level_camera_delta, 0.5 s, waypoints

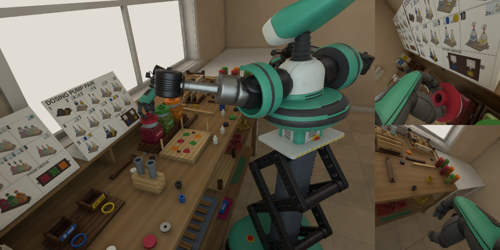R 509 462 1366, 1 100 0, -25 0 97, 32, tips 16 23 125, 23 70 126, 6 70 126, -10 40 66, -22 39 60. L -252 482 1020, 0 100 1, 77 0 64, 30, tips 14 -24 124, 24 -69 125, 6 -70 125, -10 -42 56, -22 -41 51. Base. Camera 670, -5 48 87, 99 10 0

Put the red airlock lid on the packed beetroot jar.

R500500500500500500499t500500500i500500500r500500500l500500499 L503502502502619499485t502478494i498511497m500511496r499500500l501501501 B500500500
